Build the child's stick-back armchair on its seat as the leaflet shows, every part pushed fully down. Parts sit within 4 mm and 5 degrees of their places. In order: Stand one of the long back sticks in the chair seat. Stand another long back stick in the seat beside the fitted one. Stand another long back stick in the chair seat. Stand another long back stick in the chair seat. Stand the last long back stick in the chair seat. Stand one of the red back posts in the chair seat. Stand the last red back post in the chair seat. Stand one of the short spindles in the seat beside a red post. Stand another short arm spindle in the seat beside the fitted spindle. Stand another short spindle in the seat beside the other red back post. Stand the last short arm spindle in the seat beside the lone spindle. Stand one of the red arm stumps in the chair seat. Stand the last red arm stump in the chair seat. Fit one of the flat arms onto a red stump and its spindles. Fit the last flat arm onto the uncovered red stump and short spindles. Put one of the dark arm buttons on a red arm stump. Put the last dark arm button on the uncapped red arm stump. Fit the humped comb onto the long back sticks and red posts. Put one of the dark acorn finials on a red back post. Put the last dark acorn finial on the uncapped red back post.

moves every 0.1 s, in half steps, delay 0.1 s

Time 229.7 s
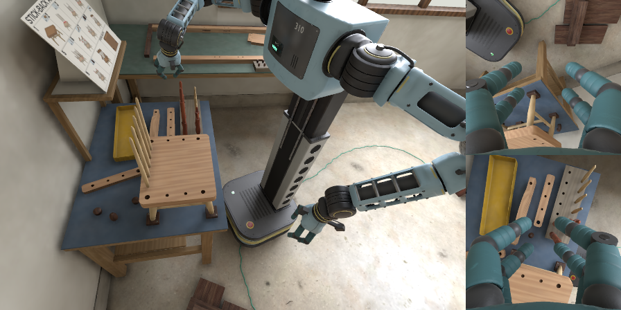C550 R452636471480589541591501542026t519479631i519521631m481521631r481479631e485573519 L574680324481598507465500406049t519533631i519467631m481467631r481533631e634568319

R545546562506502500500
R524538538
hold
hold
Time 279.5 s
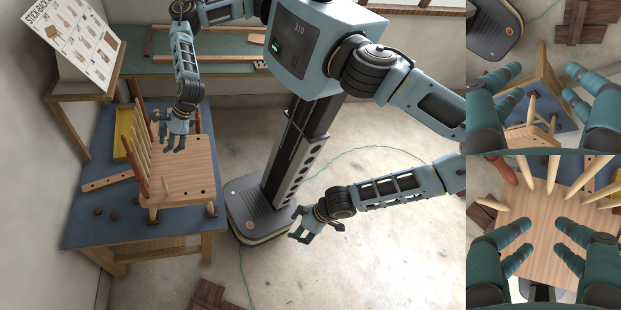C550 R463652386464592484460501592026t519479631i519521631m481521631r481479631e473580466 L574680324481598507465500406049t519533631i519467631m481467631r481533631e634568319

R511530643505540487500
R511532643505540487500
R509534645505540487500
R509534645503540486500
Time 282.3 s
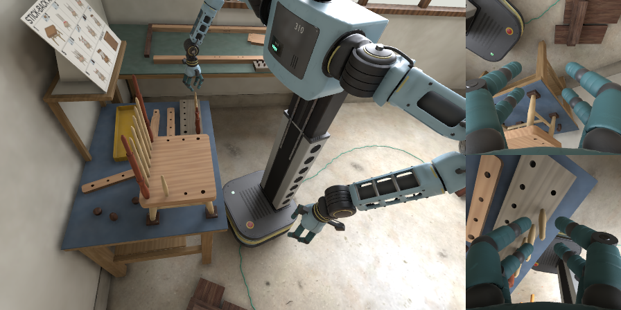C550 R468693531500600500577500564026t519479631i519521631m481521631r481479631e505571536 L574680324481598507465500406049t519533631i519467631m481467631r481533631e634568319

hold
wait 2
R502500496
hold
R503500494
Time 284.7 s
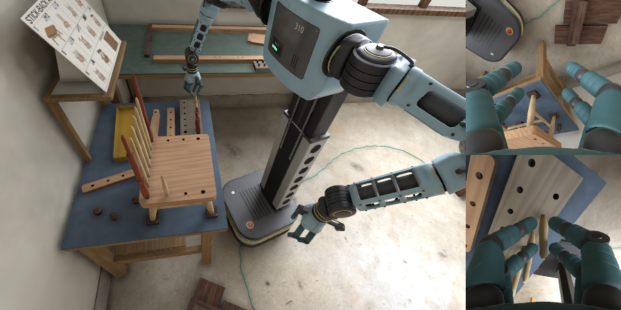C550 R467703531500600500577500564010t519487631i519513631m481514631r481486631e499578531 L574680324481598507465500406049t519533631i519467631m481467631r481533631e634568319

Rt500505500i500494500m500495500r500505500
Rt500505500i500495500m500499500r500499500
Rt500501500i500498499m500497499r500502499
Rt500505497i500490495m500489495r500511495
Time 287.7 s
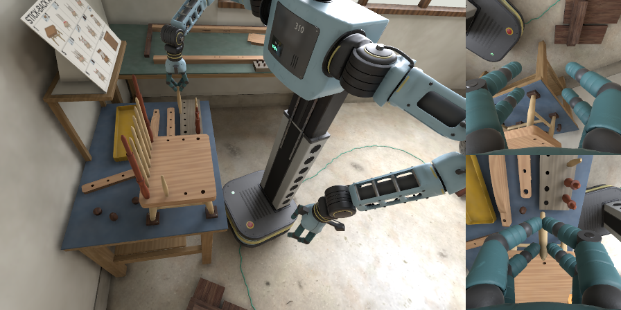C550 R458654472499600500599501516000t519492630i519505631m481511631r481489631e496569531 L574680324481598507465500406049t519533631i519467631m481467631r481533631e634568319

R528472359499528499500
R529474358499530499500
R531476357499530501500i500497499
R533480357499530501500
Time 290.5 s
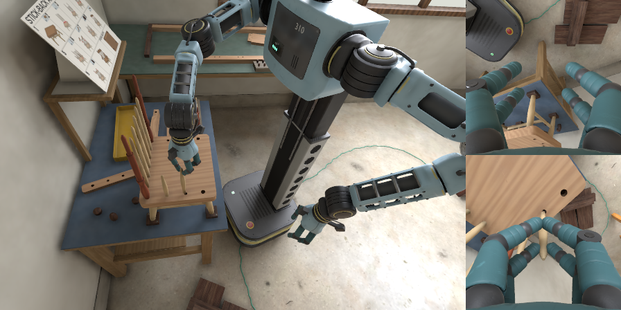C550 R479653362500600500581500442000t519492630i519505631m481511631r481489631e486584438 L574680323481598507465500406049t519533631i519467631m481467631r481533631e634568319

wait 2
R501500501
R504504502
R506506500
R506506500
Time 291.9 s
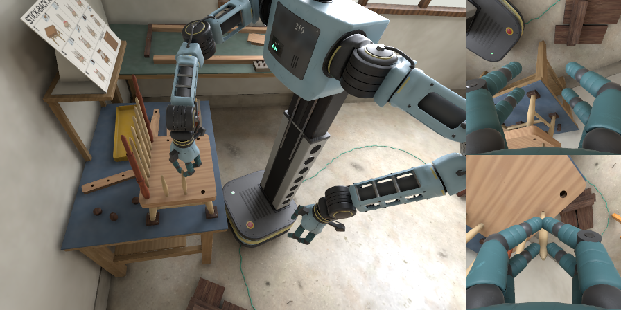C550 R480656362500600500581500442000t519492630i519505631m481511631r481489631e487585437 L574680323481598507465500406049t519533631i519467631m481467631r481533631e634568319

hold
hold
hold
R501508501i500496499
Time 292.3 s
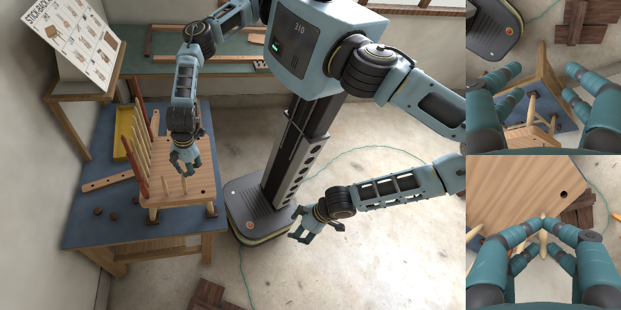C550 R480656362500600500581500442000t519492630i519506630m481511631r481489631e487585437 L574680323481598507465500406049t519533631i519467631m481467631r481533631e634568319

R501518501
R503526503
R501528504
hold
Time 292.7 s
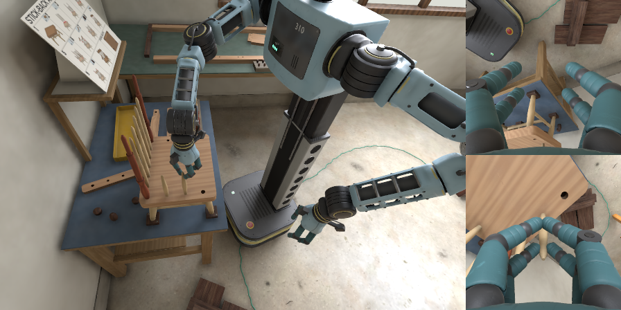C550 R480659362500600500581500442000t519492630i519505631m481511631r481489631e488586437 L574680323481598507465500406049t519533631i519467631m481467631r481533631e634568319

R500510503
Ri500497498
hold
hold
Rt500501499
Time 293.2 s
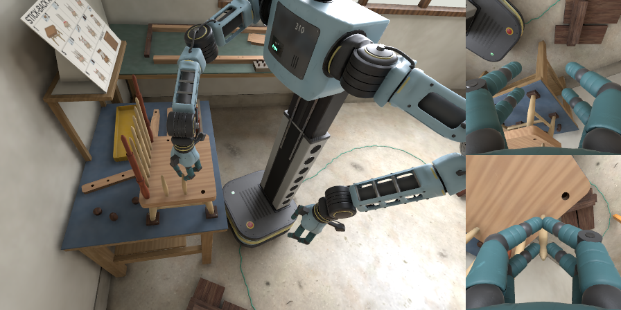C550 R480661362500600500581500442000t519492630i519506630m481511631r481489631e488587437 L574680323481598507465500406049t519533631i519467631m481467631r481533631e634568319

Rt500498500i500501500m500498499r500502499
Rt500492501i500509501m500505500r500495500
Rt500488501i500515501m500510500r500491500
Rt500489501m500510500r500491500
Rt500494500m500507500
Ri500504500m500503500
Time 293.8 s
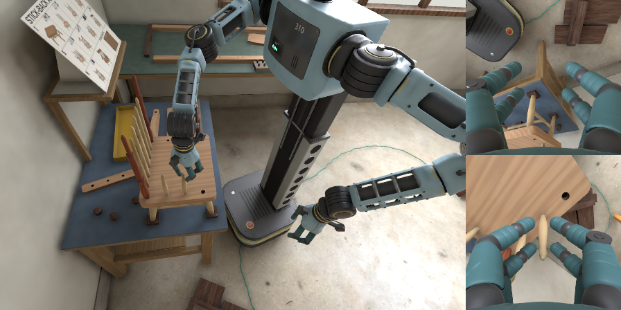C550 R480661362500600500581500442020t519481631i519517631m481518631r481482631e488587437 L574680323481598507465500406049t519533631i519467631m481467631r481533631e634568319

hold
R503494503
R503472503
R503450506
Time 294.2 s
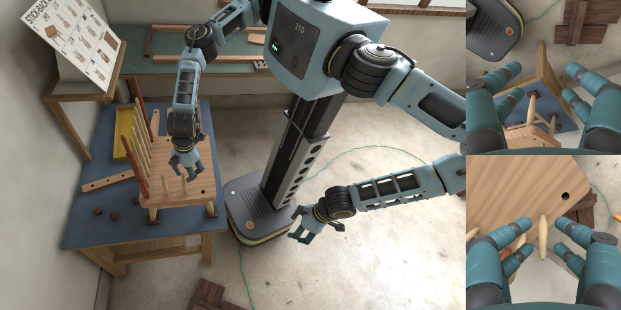C550 R480661362500600500581500442026t519479631i519521631m481521631r481479631e488587437 L574680323481598507465500406049t519533631i519467631m481467631r481533631e634568319

R501438518500498500500
R504442534
R505462555
R506484574501496499500
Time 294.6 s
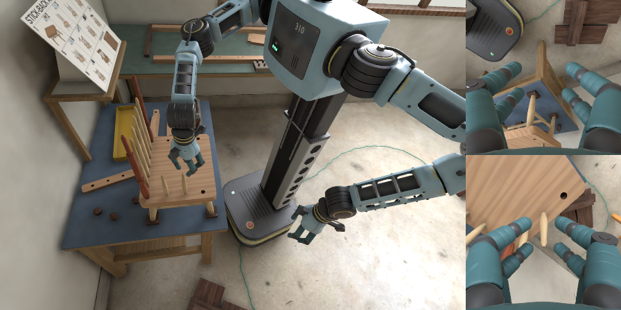C550 R480653364499600499582500442026t519479631i519521631m481521631r481479631e484584440 L574680323481598507465500406049t519533631i519467631m481467631r481533631e634568319

R505506596501494499500
R506520615501494499500
R507528630501494499500
R506532639501492499500
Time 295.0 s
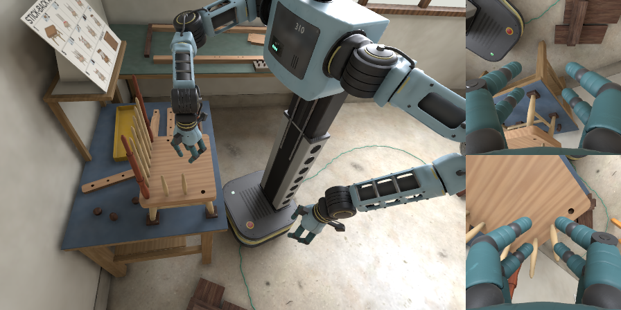C550 R481652377499600499583500444026t519479631i519521631m481521631r481479631e477584453 L574680323481598507465500406049t519533631i519467631m481467631r481533631e634568319

R504536642501492499500
R501536642501492499500
R501538642501492499500
R499538640501492499500e507494622
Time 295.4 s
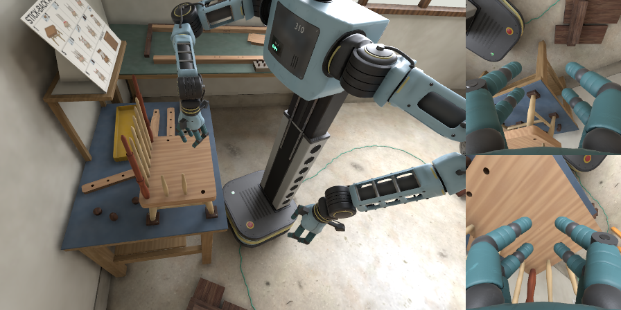C550 R481658399499600499585500448026t519479631i519521631m481521631r481479631e473585474 L574680324481598507465500406049t519533631i519467631m481467631r481533631e634568319

R498538641501492499500e514488621
R497538640501492499500e523484618
R497538640501494499500e531482616
R495538639501494499500
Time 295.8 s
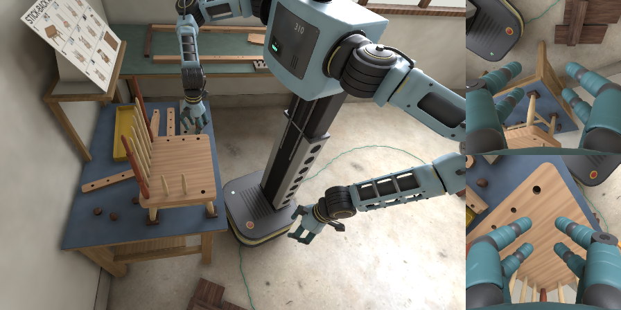C550 R480664422499600499588500452026t519479631i519521631m481521631r481479631e475584495 L574680324481598507466500406049t519533631i519467631m481467631r481533631e634568319

R495536639501494499500
R492536638501492499500
R492536638500492500500
R492536638500492500500
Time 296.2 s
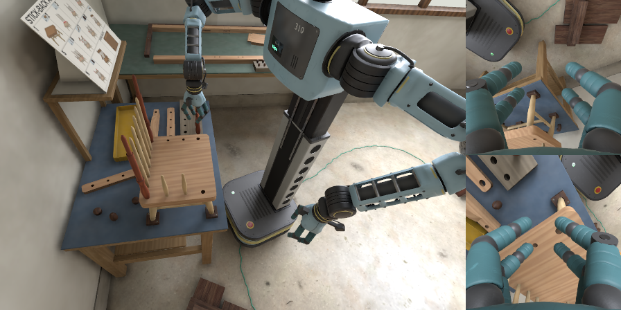C550 R479670444500600499589500455026t519479631i519521631m481521631r481479631e482580513 L574680324481598507465500406049t519533631i519467631m481467631r481533631e634568319

R491536637501492501500
R491536637503492500500
R491536637503492500500
R489534638500494500500
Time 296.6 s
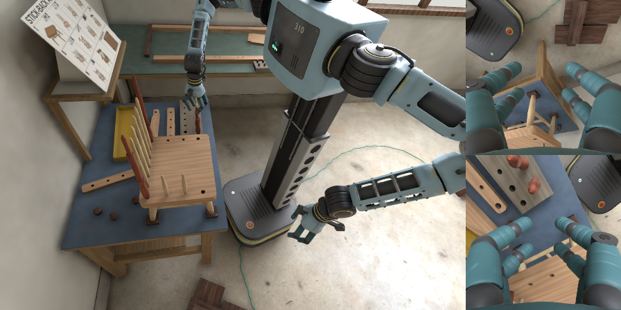C550 R477676467500600499592500460026t519479631i519521631m481521631r481479631e493576527 L574680324481598507465500406049t519533631i519467631m481467631r481533631e634568319

R489534638500494500500
R491536640500494500500
R491536637501494501500
R491536637
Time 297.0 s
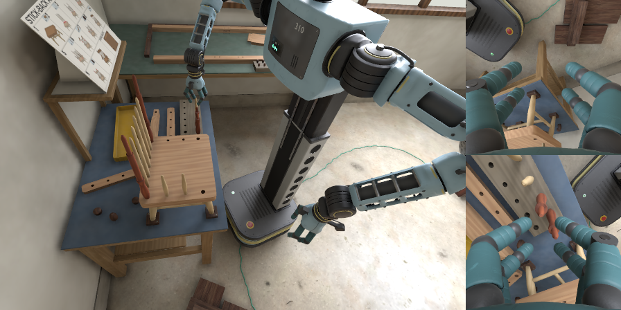C550 R476682489501600499593499463026t519479631i519521631m481521631r481479631e502571535 L574680324481598507465500406049t519533631i519467631m481467631r481533631e634568319

R491536634
R494536626
R497540599
R499540564
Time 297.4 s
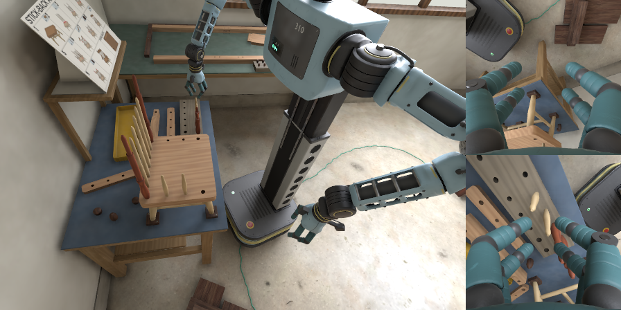C550 R474688511500600500594500465026t519479631i519521631m481521631r481479631e506569537 L574680324481598507465500406049t519533631i519467631m481467631r481533631e634568319

R499530531
hold
hold
hold
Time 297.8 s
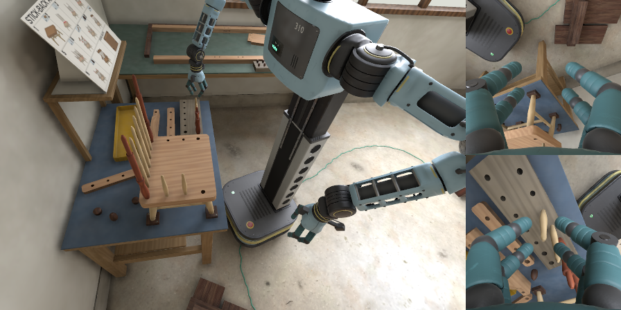C550 R474694519500600500594500465026t519479631i519521631m481521631r481479631e505571537 L574680324481598507465500406049t519533631i519467631m481467631r481533631e634568319

hold
hold
hold
R502500496
hold
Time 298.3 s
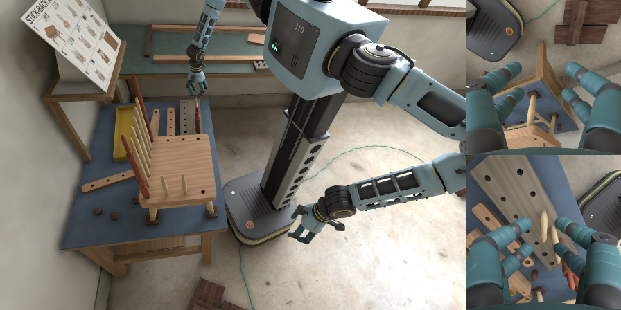C550 R474694519500600500594500465026t519479631i519521631m481521631r481479631e505571536 L574680324481598507465500406049t519533631i519467631m481467631r481533631e634568319

hold
hold
hold
R500518500500498500500
R500538500
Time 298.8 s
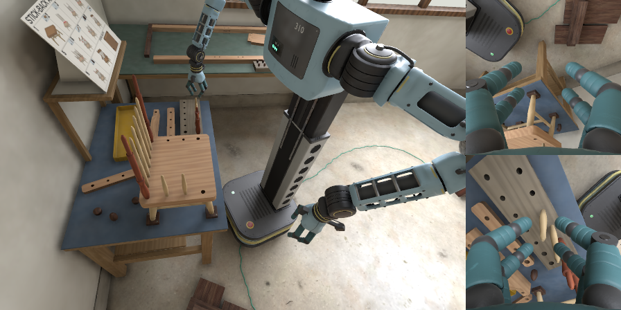C550 R474694519500600500594500465026t519479631i519521631m481521631r481479631e505571536 L574680324481598507465500406049t519533631i519467631m481467631r481533631e634568319

R501552501e468532475
R503550500e466532472
R500534500e479522481
Re486512488
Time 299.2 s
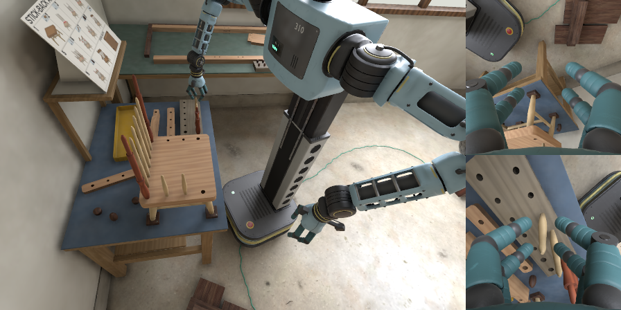C550 R474702519500600500594500466026t519479631i519521631m481521631r481479631e501576533 L574680324481598507465500406049t519533631i519467631m481467631r481533631e634568319

hold
Rt500505500i500494500m500494500r500505500
hold
Rt500505500m500494500r500505500
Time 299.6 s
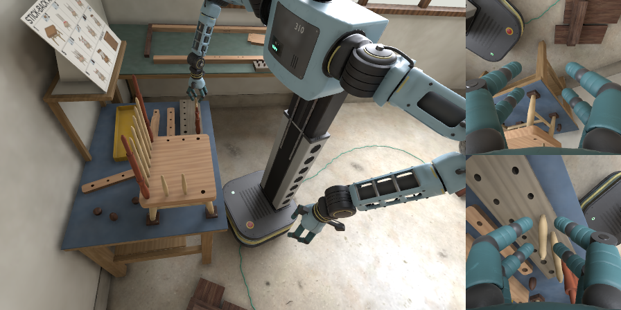C550 R474703519500600500594500466021t519482631i519519631m481519631r481481631e499577532 L574680324481598507465500406049t519533631i519467631m481467631r481533631e634568319

Rt500505500i500494500m500494500r500505500
Rt500505500i500494500m500494500r500505500
Rt500505500i500494500m500494500r500505500
Rt500505500i500494500m500494500r500505500
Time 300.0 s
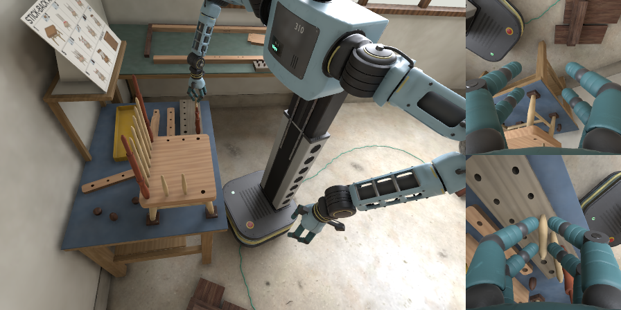C550 R474703519500600500594500466008t519488631i519512631m481512631r481486631e499577532 L574680324481598507465500406049t519533631i519467631m481467631r481533631e634568319

Rt500505500i500494500m500499500r500501500
Rt500505500i500495500r500500499
Rt500502499i500496498m500493497r500506498
Rt500508495i500486492m500482492r500517493
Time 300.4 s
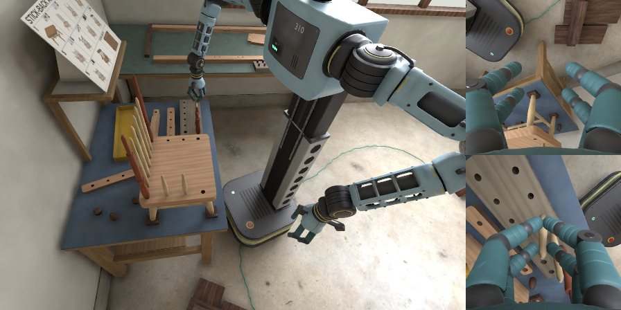C550 R474703519500600500594500466000t519493632i519507632m481511632r481487631e499577532 L574680324481598507465500406049t519533631i519467631m481467631r481533631e634568319

Rt500510494i500484490m500480490r500520491
Rt500503498i500495497m500491496r500509497
Rt500501500i500498499m500494498r500506498
Rt500500499i500498499
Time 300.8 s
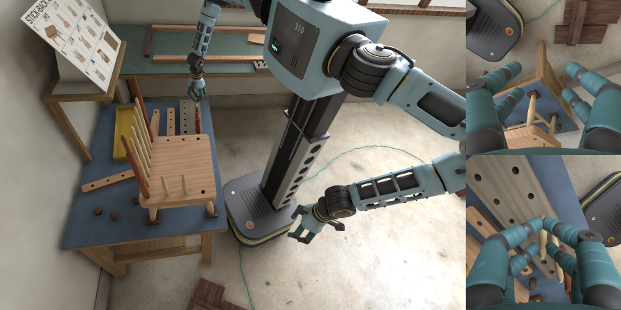C550 R474703519500600500594500466000t519493630i519506630m481509631r481488631e499577532 L574680324481598507465500406049t519533631i519467631m481467631r481533631e634568319

Rt500500499i500498499r500506498
hold
R501486501t500501500
R501460501t500502500
R496432496
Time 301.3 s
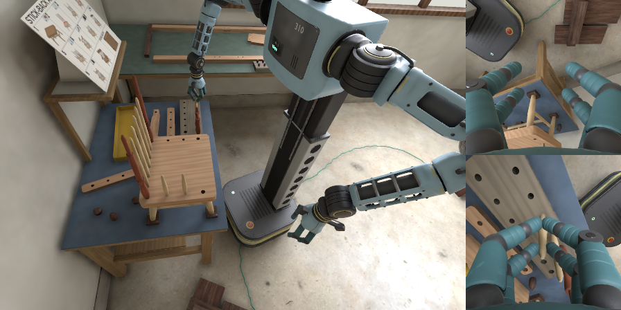C550 R474702519500600500594500466000t519492630i519506630m481510632r481488631e499577532 L574680324481598507465500406049t519533631i519467631m481467631r481533631e634568319

R489412488500502500500i500497499
R477400475499506499500
R463392458499510499500
R454388439499512499500
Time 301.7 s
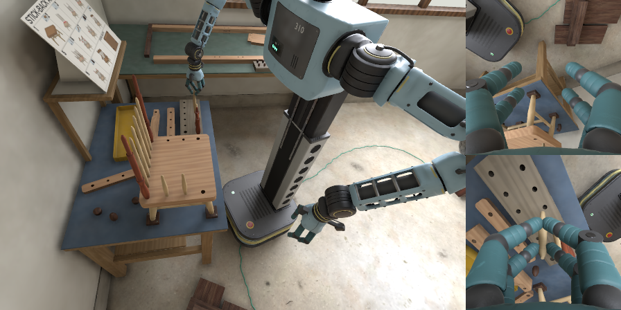C550 R472688517500600500593500464000t519492630i519506630m481510632r481488631e506570537 L574680324481598507465500406049t519533631i519467631m481467631r481533631e634568319

R450388423500512500500
R454394412500512500500
R458402399500512500500
R466412387499512499500
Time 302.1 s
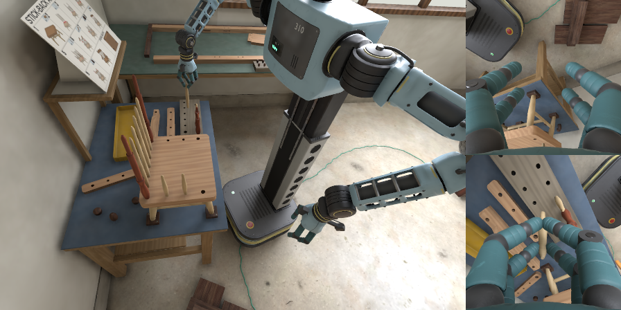C550 R464670504499600500591501458000t519492630i519506630m481510632r481488631e510565540 L574680324481598507465500406049t519533631i519467631m481467631r481533631e634568319

R472424376499512499500
R476434369499514499500
R482446364500514500500
R485454361500512500500
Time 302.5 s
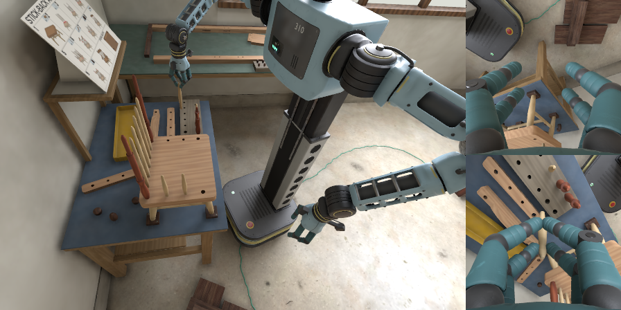C550 R459658485500600500587500451000t519492630i519506630m481510632r481488631e504567537 L574680324481598507465500406049t519533631i519467631m481467631r481533631e634568319

R488462358500512500500
R489468357499512499500e415516423
R488472355499512499500
R487474357499508501500
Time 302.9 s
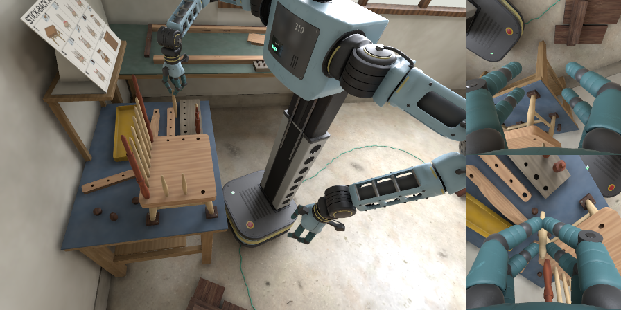C550 R457652461500600500583500445000t519492630i519506630m481510632r481488631e492571527 L574680324481598507465500406049t519533631i519467631m481467631r481533631e634568319

R485478358
R486484365499502501500
R487492378
R491508408
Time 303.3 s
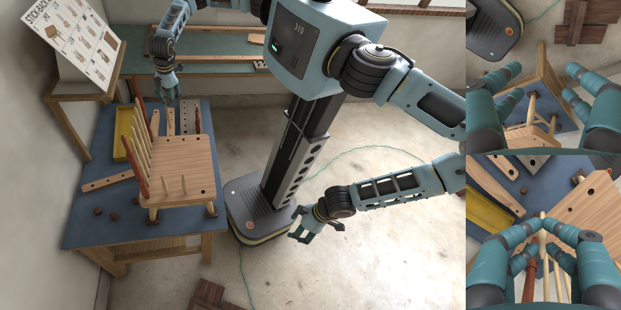C550 R454649438500600500582500442000t519492630i519506630m481510632r481488631e479573510 L574680324481598507465500406049t519533631i519467631m481467631r481533631e634568319

R496528443
R498536474
hold
R501512501
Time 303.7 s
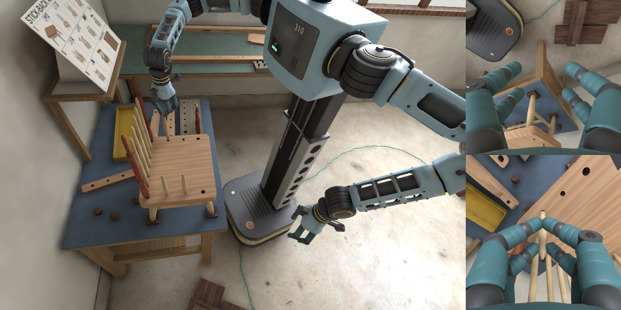C550 R453653428500600500582500442000t519492630i519506630m481510632r481488631e474576499 L574680323481598507465500406049t519533631i519467631m481467631r481533631e634568319

hold
hold
hold
hold
hold
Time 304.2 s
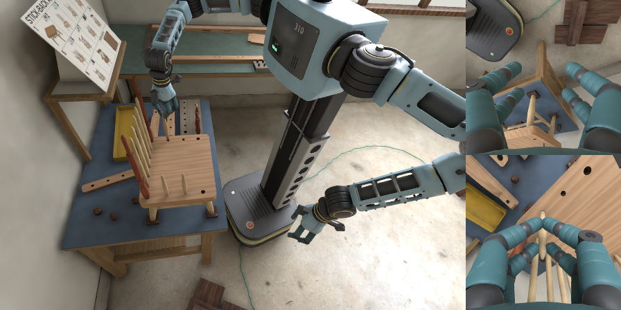C550 R453654428500600500582500442000t519492630i519506630m481510632r481488631e475577498 L574680324481598507465500406049t519533631i519467631m481467631r481533631e634568319

hold
R501498504
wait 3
R500502500
hold
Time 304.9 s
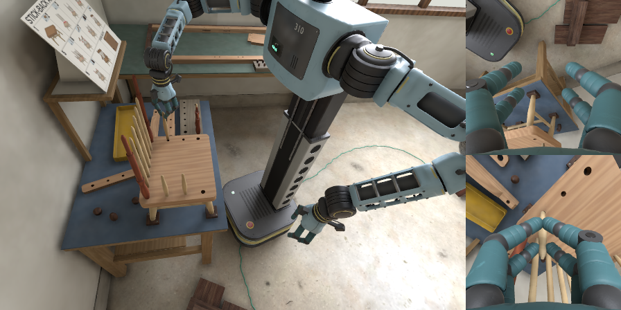C550 R453653428500600500582500442000t519492630i519506630m481510632r481488631e475577499 L574680324481598507465500406049t519533631i519467631m481467631r481533631e634568319

R499504499
R500504500
R500504500
R501504501
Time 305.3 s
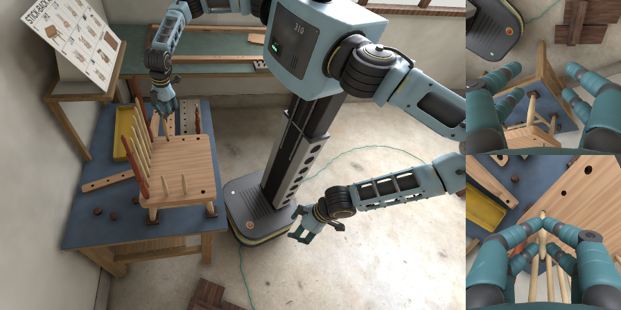C550 R453654428500600500582500442000t519492630i519506630m481510632r481488631e474577498 L574680324481598507465500406049t519533631i519467631m481467631r481533631e634568319

R501504501
R501506501
R501506501
R501506501
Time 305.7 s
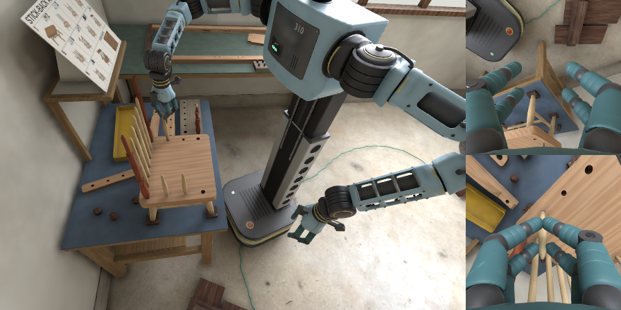C550 R453655428500600500582500442000t519492630i519506630m481510632r481488631e474577498 L574680324481598507465500406049t519533631i519467631m481467631r481533631e634568319

hold
R501504501
hold
hold
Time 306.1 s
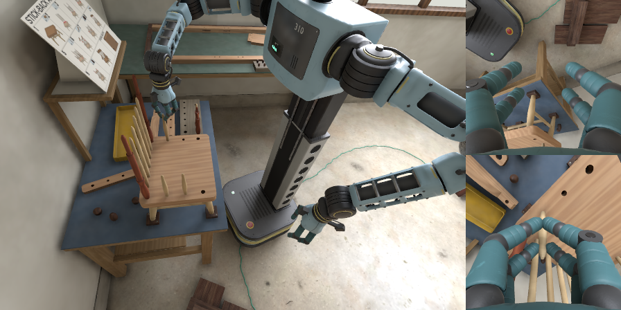C550 R453656428500600500582500442000t519492630i519506630m481510632r481488631e474578498 L574680324481598507465500406049t519533631i519467631m481467631r481533631e634568319

hold
hold
R501508504
R501518504
R503526503
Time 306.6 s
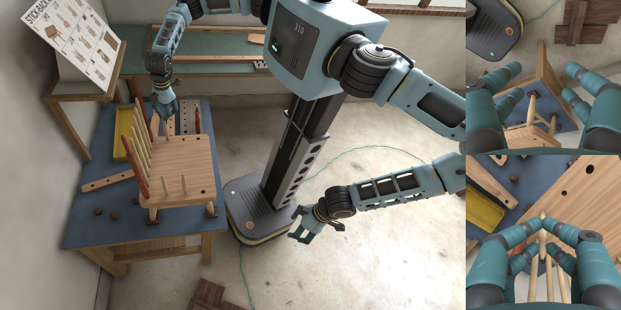C550 R453657428500600500582500442000t519492630i519506630m481510632r481488631e474578498 L574680324481598507465500406049t519533631i519467631m481467631r481533631e634568319

R503526503
R503518503
R503510503
hold
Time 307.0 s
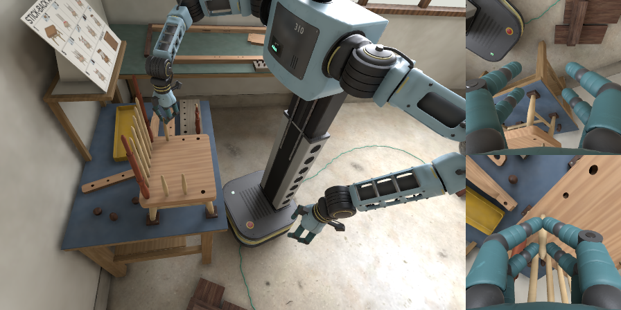C550 R453661428500600500582500442000t519492630i519506630m481510632r481488631e475580497 L574680324481598507465500406049t519533631i519467631m481467631r481533631e634568319

hold
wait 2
Rt500498500i500502499m500498498r500503498
Rt500492500i500509500m500505499r500496499
Rt500487501i500514501m500510500r500492500
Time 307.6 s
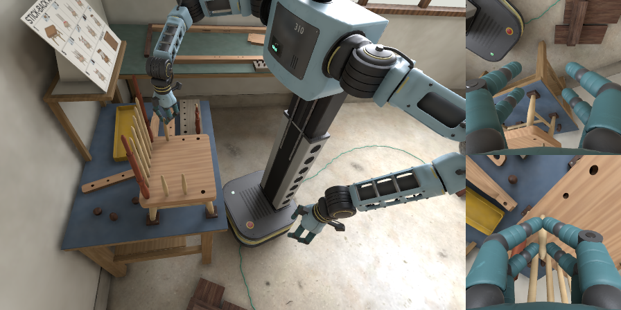C550 R453661428500600500582500442000t519492630i519506630m481510632r481488631e475580497 L574680324481598507465500406049t519533631i519467631m481467631r481533631e634568319

Ri500513501m500511500r500491500
Rm500508500r500494500
Rm500503500
hold
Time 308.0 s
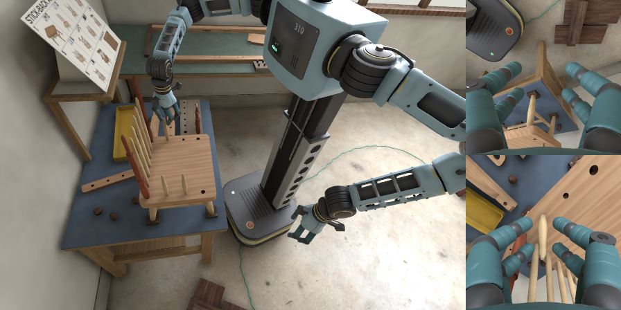C550 R453661428500600500582500442024t519480631i519520631m481520631r481480631e475580497 L574680324481598507465500406049t519533631i519467631m481467631r481533631e634568319

R501494501
R501474501
R501452504
R507444516500498500500
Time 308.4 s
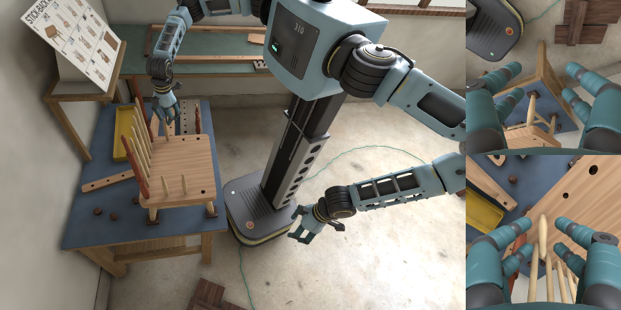C550 R453660428500600500582500442026t519479631i519521631m481521631r481479631e475579497 L574680324481598507465500406049t519533631i519467631m481467631r481533631e634568319

R514450533500494500500
R524474555500490500500e515476549
R529498572500486500500
R536522592500482500500
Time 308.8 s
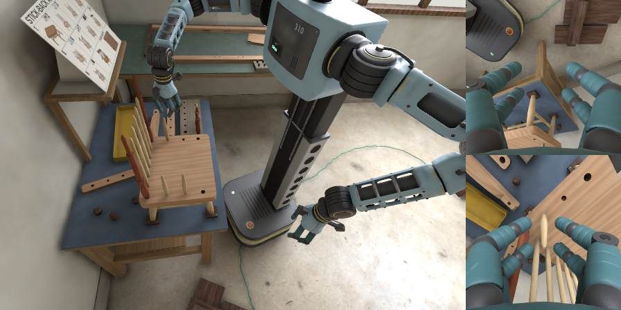C550 R455652432499600500583500444026t519479631i519521631m481521631r481479631e476576503 L574680324481598507465500406049t519533631i519467631m481467631r481533631e634568319

R542538606501480499500
R543548616501478499500
R543554619501478499500
R540558619500478500500
